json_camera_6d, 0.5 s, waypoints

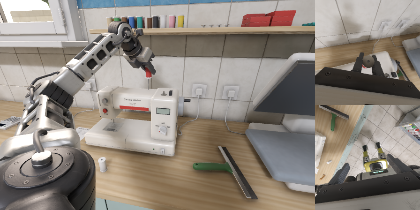R 178 -23 65, 0 91 41, 56 34 -76, 110. L -32 -150 632, 42 41 81, 81 24 -54, 24. Camera 469, 0 -91 -41
{"right": {"position": [0.178, -0.023, 0.065], "rotation": [0.830, -0.227, 0.509, 0.558, 0.339, -0.758], "gripper": 0.110}, "left": {"position": [-0.032, -0.150, 0.632], "rotation": [0.417, -0.880, 0.228, 0.805, 0.241, -0.541], "gripper": 0.024}}

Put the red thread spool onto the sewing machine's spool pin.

{"right": {"position": [0.178, -0.023, 0.066], "rotation": [0.830, -0.227, 0.509, 0.558, 0.339, -0.758], "gripper": 0.110}, "left": {"position": [-0.035, -0.147, 0.633], "rotation": [0.418, -0.879, 0.232, 0.804, 0.239, -0.544], "gripper": 0.000}}
